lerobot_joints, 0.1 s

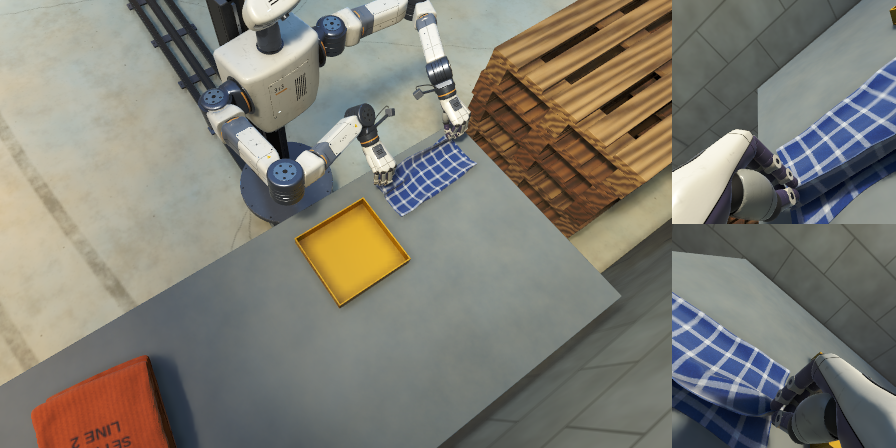R joints 96 7 -96 108 47 -100 108, 511 63 855, 21 -3 -98, 97 -14 21, 0, tips 14 41 125, 22 53 126, 3 52 125, -12 47 122, -27 49 110. L joints 85 82 -85 119 61 -49 39, 545 348 855, 20 -3 -98, -97 14 -21, 0, tips 16 -38 126, 22 -51 126, 4 -47 126, -12 -47 121, -28 -49 110. Torso joints 528. Base. Camera 881 -526 2006, -28 29 -91, 68 73 2
{"right_j1.pos": 95.7, "right_j2.pos": 6.9, "right_j3.pos": -95.9, "right_j4.pos": 108.5, "right_j5.pos": 47.2, "right_j6.pos": -100.2, "right_j7.pos": 108.1, "right_grip.pos": 0, "right_thumb_x.pos": 13.8, "right_thumb_y.pos": 41.2, "right_thumb_z.pos": 124.6, "right_index_x.pos": 22.0, "right_index_y.pos": 53.1, "right_index_z.pos": 126.3, "right_middle_x.pos": 3.4, "right_middle_y.pos": 51.8, "right_middle_z.pos": 125.2, "right_ring_x.pos": -12.2, "right_ring_y.pos": 47.4, "right_ring_z.pos": 121.9, "right_little_x.pos": -27.5, "right_little_y.pos": 49.5, "right_little_z.pos": 109.6, "left_j1.pos": 85.0, "left_j2.pos": 81.9, "left_j3.pos": -85.3, "left_j4.pos": 118.7, "left_j5.pos": 60.8, "left_j6.pos": -48.5, "left_j7.pos": 39.2, "left_grip.pos": 0, "left_thumb_x.pos": 16.3, "left_thumb_y.pos": -37.8, "left_thumb_z.pos": 125.5, "left_index_x.pos": 21.9, "left_index_y.pos": -51.0, "left_index_z.pos": 125.9, "left_middle_x.pos": 4.3, "left_middle_y.pos": -46.9, "left_middle_z.pos": 125.8, "left_ring_x.pos": -12.2, "left_ring_y.pos": -47.3, "left_ring_z.pos": 121.2, "left_little_x.pos": -27.5, "left_little_y.pos": -49.0, "left_little_z.pos": 109.6, "t1.pos": 527.6, "forward.pos": 0.0, "left.pos": 0.0, "turn_left.pos": 0.0}

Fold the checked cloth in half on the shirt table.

{"right_j1.pos": 96.9, "right_j2.pos": 7.5, "right_j3.pos": -94.6, "right_j4.pos": 106.9, "right_j5.pos": 48.5, "right_j6.pos": -99.6, "right_j7.pos": 105.7, "right_grip.pos": 0, "right_thumb_x.pos": 16.5, "right_thumb_y.pos": 60.0, "right_thumb_z.pos": 117.2, "right_index_x.pos": 20.1, "right_index_y.pos": 40.2, "right_index_z.pos": 121.1, "right_middle_x.pos": 4.1, "right_middle_y.pos": 46.8, "right_middle_z.pos": 122.8, "right_ring_x.pos": -12.2, "right_ring_y.pos": 47.6, "right_ring_z.pos": 121.8, "right_little_x.pos": -27.5, "right_little_y.pos": 49.4, "right_little_z.pos": 109.6, "left_j1.pos": 87.5, "left_j2.pos": 80.1, "left_j3.pos": -84.9, "left_j4.pos": 116.7, "left_j5.pos": 63.3, "left_j6.pos": -50.5, "left_j7.pos": 37.6, "left_grip.pos": 0, "left_thumb_x.pos": 17.5, "left_thumb_y.pos": -59.0, "left_thumb_z.pos": 117.6, "left_index_x.pos": 20.3, "left_index_y.pos": -39.2, "left_index_z.pos": 121.2, "left_middle_x.pos": 4.7, "left_middle_y.pos": -41.7, "left_middle_z.pos": 123.0, "left_ring_x.pos": -12.2, "left_ring_y.pos": -47.6, "left_ring_z.pos": 121.6, "left_little_x.pos": -27.6, "left_little_y.pos": -49.0, "left_little_z.pos": 109.6, "t1.pos": 530.2, "forward.pos": 0.0, "left.pos": 0.0, "turn_left.pos": 0.0}
